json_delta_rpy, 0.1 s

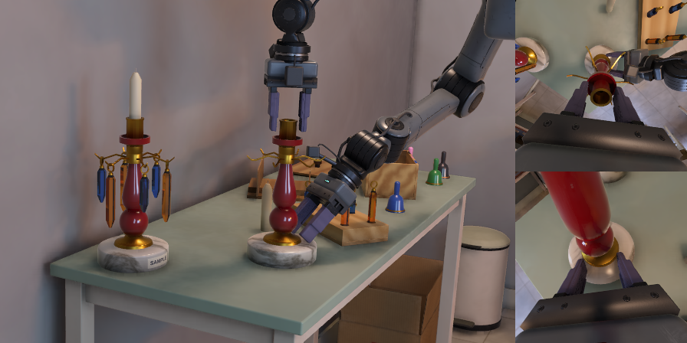R 404 51 54, 50 46 -73, 67 -74 0, 56. L 434 76 267, 0 0 -100, -91 -42 0, 47. Base. Camera 21 1584 518, 29 -93 -22, -95 -31 4

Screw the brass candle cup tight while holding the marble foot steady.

{"left": {"position": {"x": -0.5, "y": 0.4, "z": 0.0}, "rotation": {"roll": 0.0, "pitch": 0.0, "yaw": 11.4}}}
